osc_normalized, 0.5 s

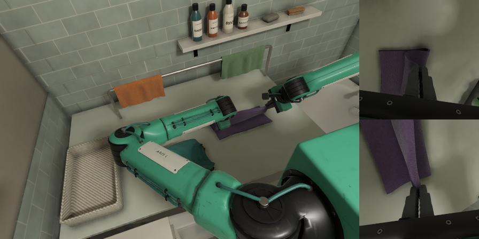R 583 -156 78, 49 6 -87, 87 -4 49, 4. L 587 109 80, 47 -6 -88, 88 3 47, 3. Base. Camera 4 368 820, 66 -10 -74, -29 -95 -13

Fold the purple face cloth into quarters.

[0.322, 0.005, 0.180, 0.002, 0.257, 0.009, 0.95, 0.318, 0.001, 0.172, 0.003, 0.242, -0.009, 1.00, 0.000, 0.000, 0.000]
